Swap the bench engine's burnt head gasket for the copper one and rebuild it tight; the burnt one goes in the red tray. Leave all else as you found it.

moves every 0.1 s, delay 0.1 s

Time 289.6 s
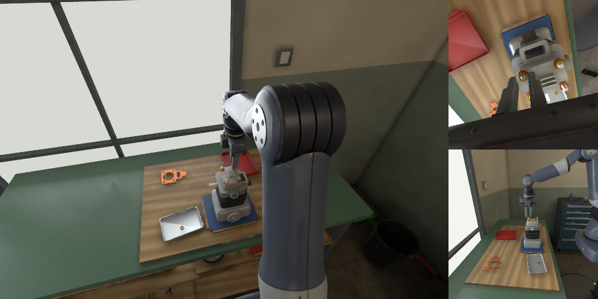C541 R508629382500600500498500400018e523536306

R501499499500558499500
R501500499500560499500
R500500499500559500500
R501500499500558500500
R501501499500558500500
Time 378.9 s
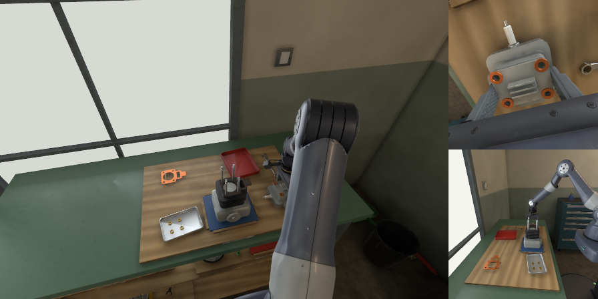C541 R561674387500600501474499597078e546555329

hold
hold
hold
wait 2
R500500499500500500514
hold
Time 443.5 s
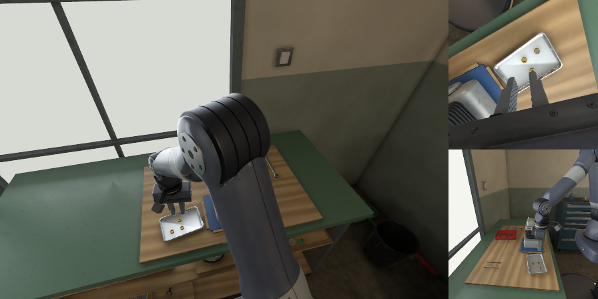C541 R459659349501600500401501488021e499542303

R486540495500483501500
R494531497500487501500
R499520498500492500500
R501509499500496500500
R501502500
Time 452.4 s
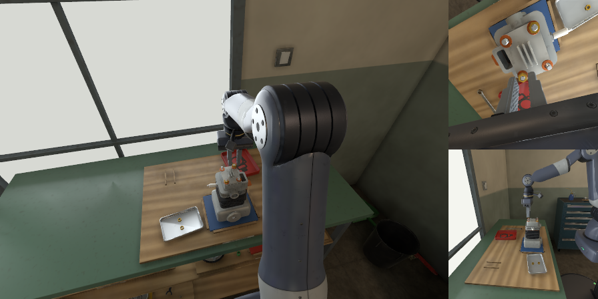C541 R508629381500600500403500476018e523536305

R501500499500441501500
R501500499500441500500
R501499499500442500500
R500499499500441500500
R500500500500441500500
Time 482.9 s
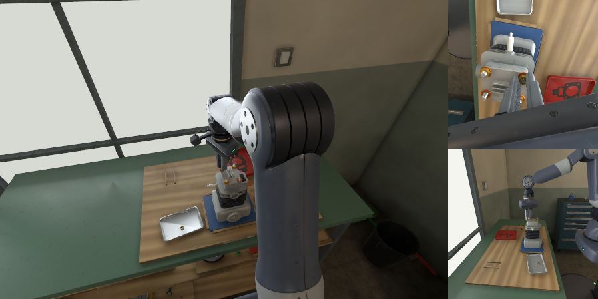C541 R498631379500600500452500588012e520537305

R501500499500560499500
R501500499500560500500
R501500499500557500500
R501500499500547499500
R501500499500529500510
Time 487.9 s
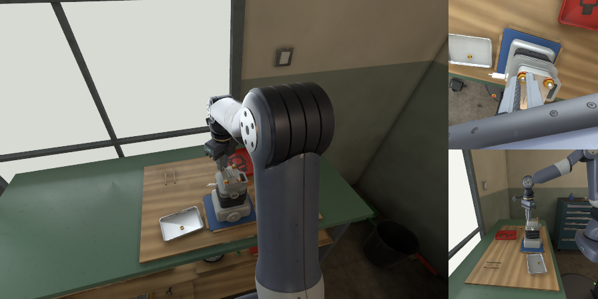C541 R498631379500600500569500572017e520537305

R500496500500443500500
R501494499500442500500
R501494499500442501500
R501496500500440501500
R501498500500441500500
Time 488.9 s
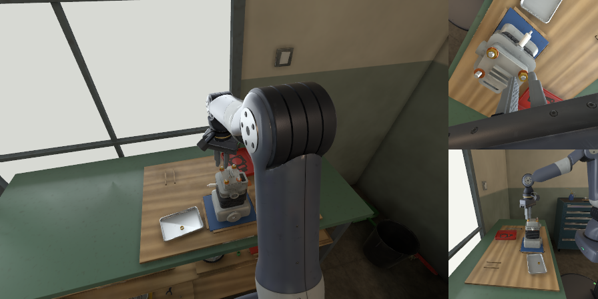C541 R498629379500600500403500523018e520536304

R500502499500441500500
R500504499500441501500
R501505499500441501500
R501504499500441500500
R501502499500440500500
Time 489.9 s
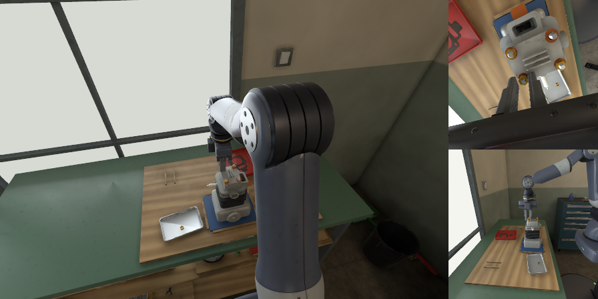C541 R498632379500600500513500401014e520537305

R500499499500556500500
R500499499500560500500
R500499499500559500500
R501499500500559499500
R501499500500560499500
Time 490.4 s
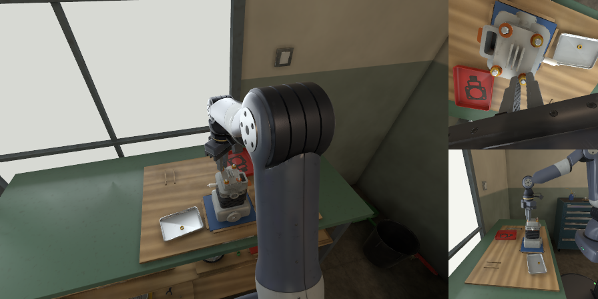C541 R498632378500600500420500440012e520537305

R501499500501560500500
R501499500501559500500
R501499500500559499500
R501499499500559499500
R501499499500560499500
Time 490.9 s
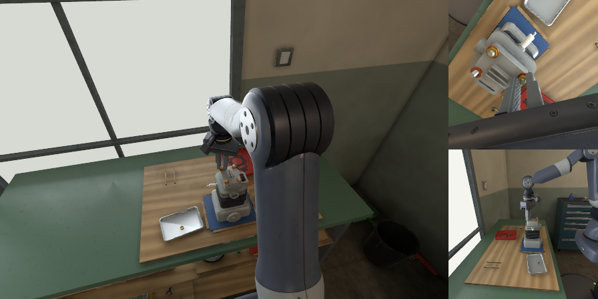C541 R498632379500600500407500535012e520537305

R501499499500558499500
R501499499500560499500
R501499499500559499500
R501499499501558499500
R501499499501559499500
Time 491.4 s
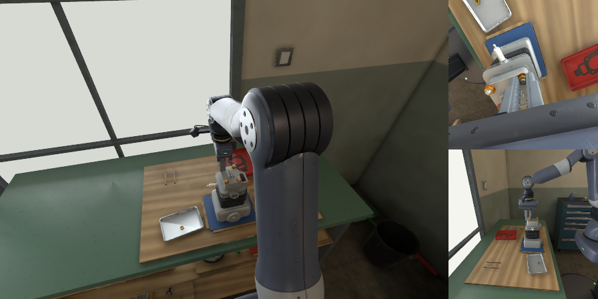C541 R498632379500600500503500600012e520537305

R501499499500556500500
R501499499500543500500
R501499499500526500500
R501499499500513500500
hold
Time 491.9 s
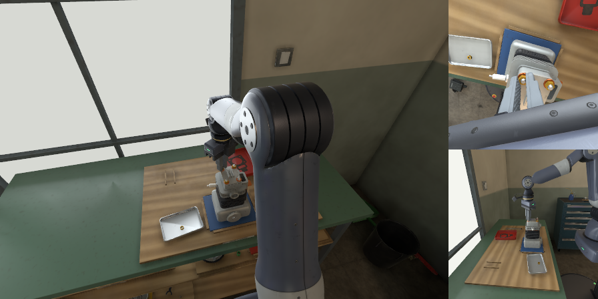C541 R498632379500600500571500571012e520537305

hold
hold
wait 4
R502498499500475500510
R502497499500450500506
R501495499500443500500
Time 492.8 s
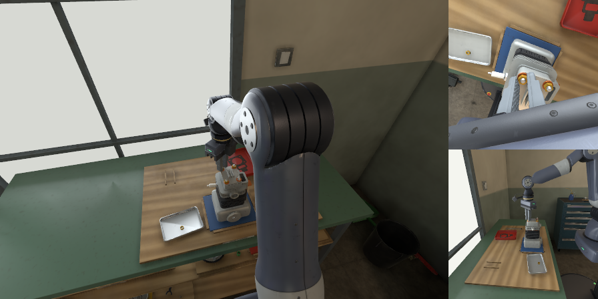C541 R498632379500600500553500585020e520537305

R500494499500441500500
R500494499500441501500
R501496500500440501500
R501498500500441500500
R500499499500440500500
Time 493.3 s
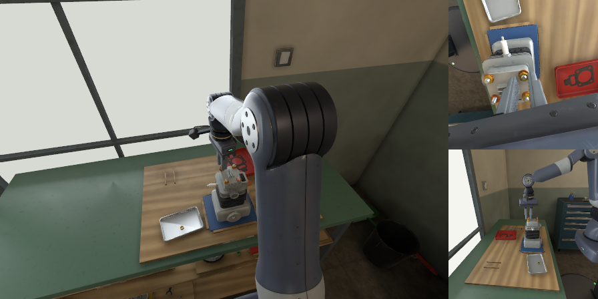C541 R498629379500600500447500585018e520536304

R500499499499441501500
R501499500499442501500
R501500500500441500500
R501500499500442500500
R501502499500441500500
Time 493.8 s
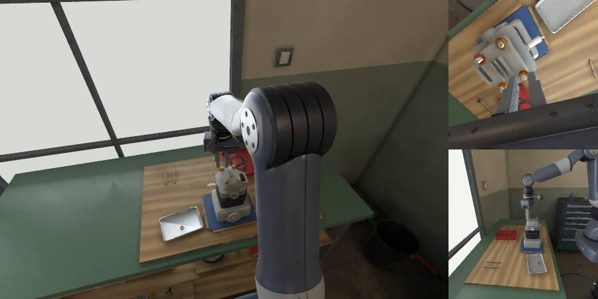C541 R498629378500600500402500478018e520536304

R501504499500441501500
R500505499500441501500
R500504500500442500500
R501502499500442500500
R501500499500444500500
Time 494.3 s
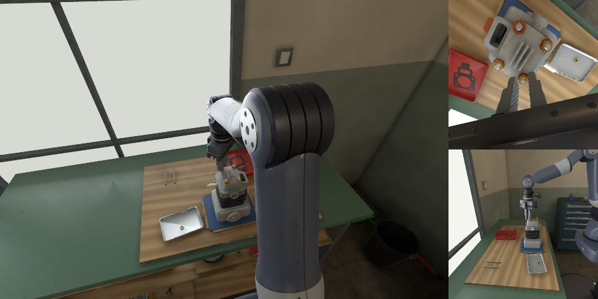C541 R498632378500600500478500403018e520537305

R501500499500458500500
R500500499500477500482
R501500499500512500500
R501499499500544500500
R501499499500558500500
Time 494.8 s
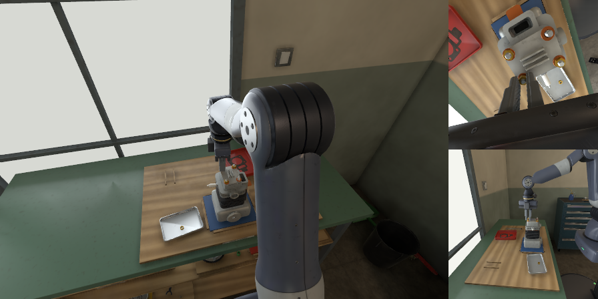C541 R498632379500600500497500400013e520537305

R501499499500560500500
R501499499500559500500
R501499499500559500500
R501499499500558499500
R501499499500559499500
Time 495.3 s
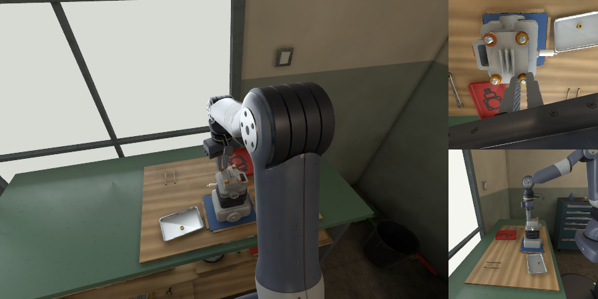C541 R498632378500600500404500471012e520537305

R501499499500558500500
R501499499500559500500
R501499499500559499500
R501499499500558499500
R502499499500560499500
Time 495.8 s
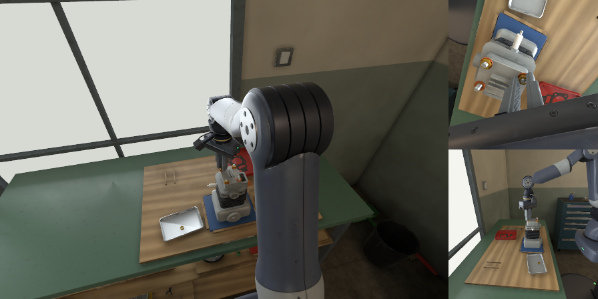C541 R498632379500600500424500565012e520537305

R502499499500559499500
R502499499500560499500
R502499499500559499500
R502499499500559499500
R502499499500556499500
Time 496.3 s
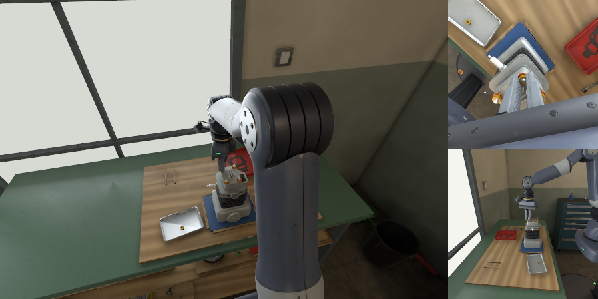C541 R498632379500600500526500597012e520537305

R502499499500542499500
R502499499500522499510
R502499499500488499506
R501498499500457500500
R500495499500443501500
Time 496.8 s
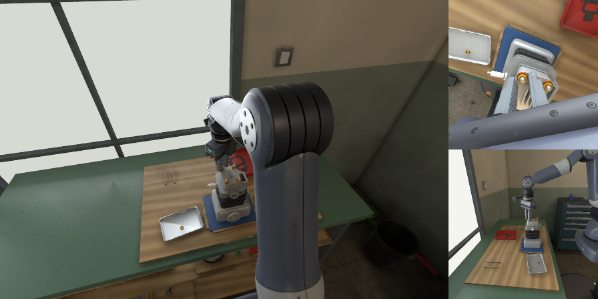C541 R498632379500600500553500585018e520537305

R500494499500442500500
R501495499500441500500
R501496500500442501500
R501497500500441501500
R500499500500441500500
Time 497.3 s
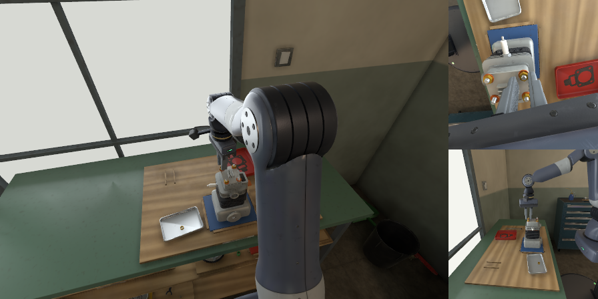C541 R498629379500600500448500585018e520536304

R500500499500440500500
R501499499499442500500
R501499499499442500500
R501500500500441501500
R500502499500440501500
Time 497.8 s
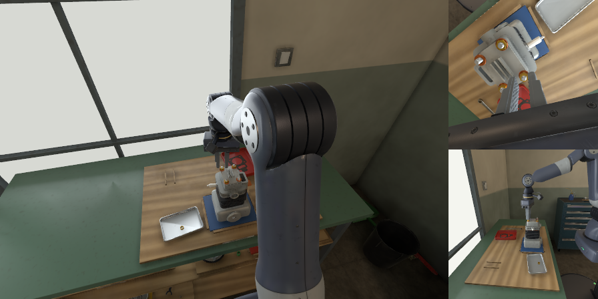C541 R498629378500600500400500490018e520536304

R501504499500440500500
R500505499500440500500
R500504500499441501500
R501503499499440501500
R501501499500444500500
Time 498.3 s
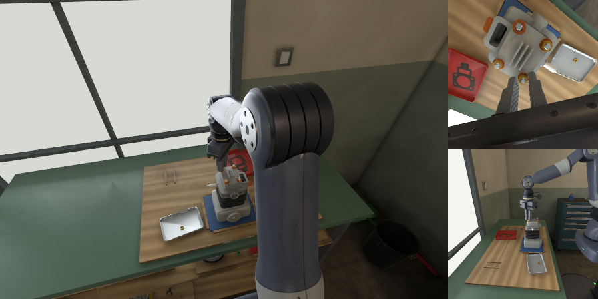C541 R498632378500600499477499403018e520537305

R501499499501457500500
R501499499500473500500
R501500499500488500500
hold
hold
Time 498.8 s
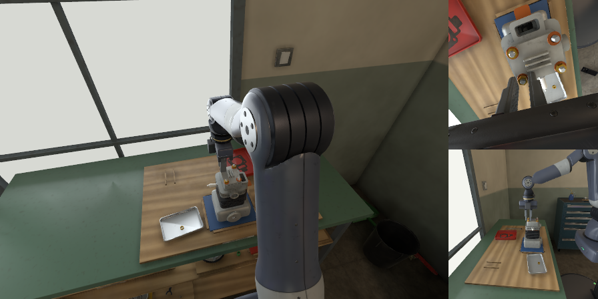C541 R498632378500600500522500403018e520537305

R501499500500525500482
R501499500500550500500
R500499499500558500500
R501500499500559500500
R501500499500559500500
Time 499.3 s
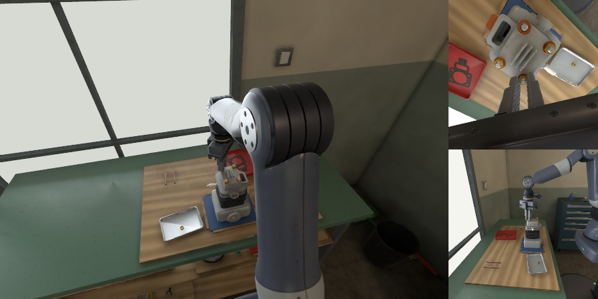C541 R498632378500600500444500417013e520537305

R501500499500559499500
R501500499500560499500
R501500500500559499500
R501500500501560499500
R501500499501560499500
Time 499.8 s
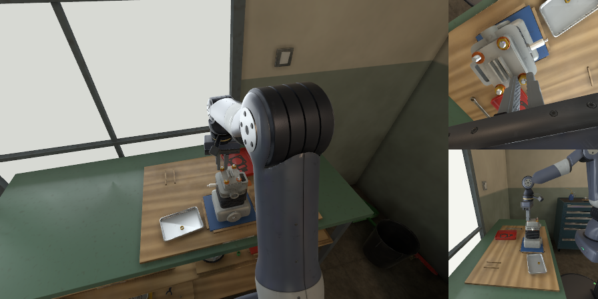C541 R498632379500600500400500503013e520537305

R501499498500560500500
R501499498500559500500
R501499498500559500500
R501499498500560500500
R501499498500560500500
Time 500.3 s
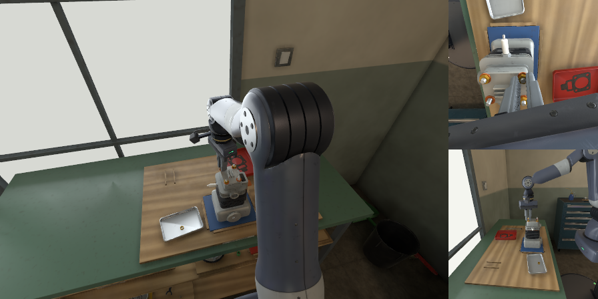C541 R498632379500600500460500592012e520537305

R500500499500558499500
R500500499500559499500
R500500499500557500500
R501499499500543500500
R501499499500522500510
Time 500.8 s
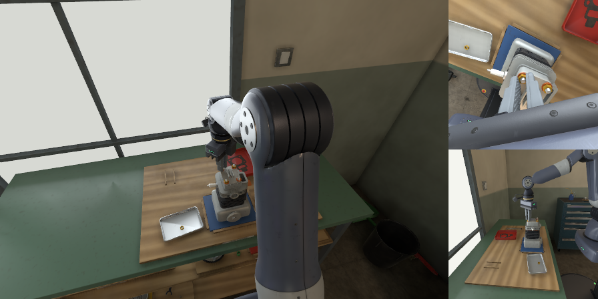C541 R498632378500600500561500579012e520537305

R501499499500487500506
R501498499500457500500
R500496500500444500500
R500494500500442501500
R501494500500440501500
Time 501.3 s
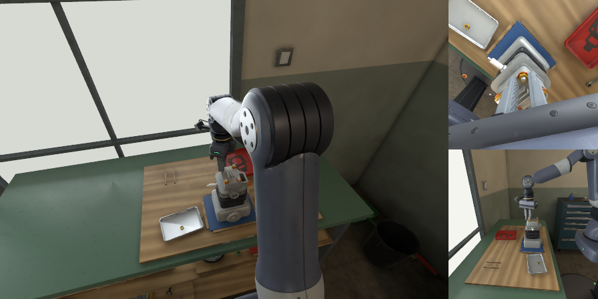C541 R498631378500600500512500599018e520537305

R501496500500440501500
R501498499500442500500
R501499499500441500500
R500499499500441501500
R500499500500441501500
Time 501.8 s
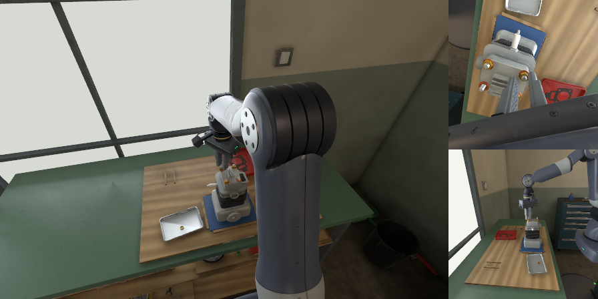C541 R498630378500600500410500545018e520536304

R501499500500440500500
R501500499500441500500
R500502499499440500500
R500504499500441500500
R501505500500442501500
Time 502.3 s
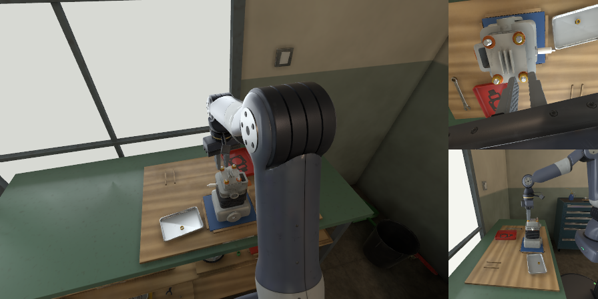C541 R498631378500600500422500437018e520536304

R501504499499442501500
R501503499500441500500
R501501499500443500500
R501499499500457500500
R501499500500478500482
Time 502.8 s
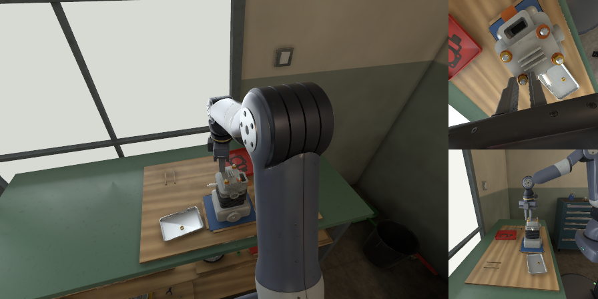C541 R498632378500600500506500400018e520537305

R500499499500513500500
R500500499500543500500
R501500499500557500500
R501500499500558500500
R501500499500559500500
